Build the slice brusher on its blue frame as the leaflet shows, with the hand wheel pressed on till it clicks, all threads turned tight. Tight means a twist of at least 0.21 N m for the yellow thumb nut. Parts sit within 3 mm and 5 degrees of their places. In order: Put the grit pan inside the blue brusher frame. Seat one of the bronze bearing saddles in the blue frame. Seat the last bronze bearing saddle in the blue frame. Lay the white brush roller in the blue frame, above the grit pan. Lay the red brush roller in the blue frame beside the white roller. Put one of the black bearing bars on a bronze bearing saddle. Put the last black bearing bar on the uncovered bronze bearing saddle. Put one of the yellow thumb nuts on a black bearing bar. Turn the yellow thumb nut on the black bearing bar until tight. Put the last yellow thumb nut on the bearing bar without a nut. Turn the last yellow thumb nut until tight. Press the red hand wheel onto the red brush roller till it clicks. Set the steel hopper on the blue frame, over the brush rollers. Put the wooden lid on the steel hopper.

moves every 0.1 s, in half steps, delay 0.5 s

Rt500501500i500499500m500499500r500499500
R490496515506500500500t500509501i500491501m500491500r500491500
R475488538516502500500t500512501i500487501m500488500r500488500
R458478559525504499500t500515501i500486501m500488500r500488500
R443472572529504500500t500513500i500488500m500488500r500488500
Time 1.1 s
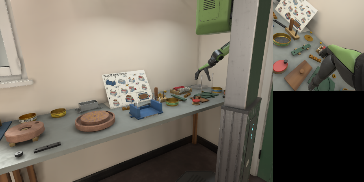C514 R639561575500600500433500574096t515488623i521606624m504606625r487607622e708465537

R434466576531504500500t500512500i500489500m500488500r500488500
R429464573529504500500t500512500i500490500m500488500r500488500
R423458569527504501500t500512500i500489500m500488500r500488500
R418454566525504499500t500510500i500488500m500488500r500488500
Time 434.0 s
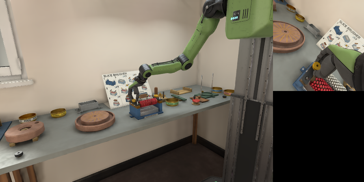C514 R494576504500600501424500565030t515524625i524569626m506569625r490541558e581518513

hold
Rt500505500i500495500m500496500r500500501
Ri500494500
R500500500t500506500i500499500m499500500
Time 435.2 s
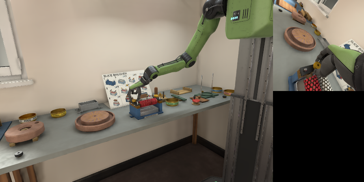C514 R495576504491599509405489530024t515529625i524568626m507568625r490540566e589515522

R497498503483618490500
R498498501490610492500i498491497r500501497
R498498499496572493500
R498498499499530496500
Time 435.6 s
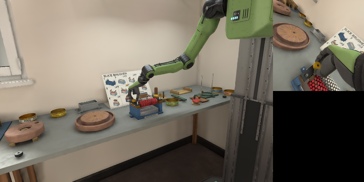C514 R494576504500600500425500566022t514529624i525566626m506566625r490540561e584518516

Rt505519494r500501499
R499498498
Rt504513497i499495499m500497499
R497500497500498500500t500504499i500498500m500499500
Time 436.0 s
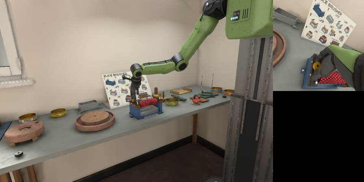C514 R494576504501599488497512599022t513528624i524565625m506565624r490541558e567517501

R497500497500496500500t499500500i500501500m500501500r500499501
R497500497498492501500t499498500i500502500m500502500
R499500496501484502500t499497500i500503500m500504500
R499500498503450503500i500503500
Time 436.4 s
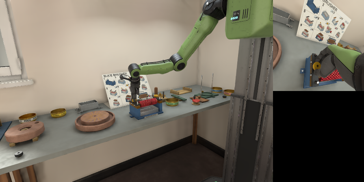C514 R494576504501599488500512599022t514528625i524565625m506565624r490542557e566517500

R501502498508414506500
R503502497513392509500t501499500r500500503
R505502496520388511500t502500500i499500500r500499505
R505502495525388514500r500499506
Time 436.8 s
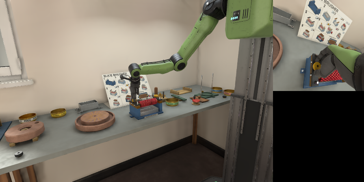C514 R494576504501599488495512599027t513526625i524568625m506567625r490541558e567517501

R507502494525396516500r500500505
R505502495518432512500
hold
R499502498501496502500
